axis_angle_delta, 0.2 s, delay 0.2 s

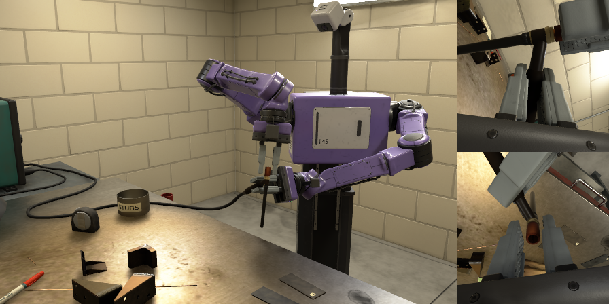R 554 -278 196, 24 -10 -97, 2 100 -10, 24. L 526 -303 146, 62 -76 18, -46 -17 87, 17. Camera 1591 -329 479, -97 -5 -22, -5 100 -1

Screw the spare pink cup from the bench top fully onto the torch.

right position: 0.0 0.0 0.1; rotation: 0.43 -0.25 -0.87 0.1; gripper: 1.2
left position: 0.0 0.0 0.0; rotation: 0.32 -0.78 0.54 0.4; gripper: 0.0
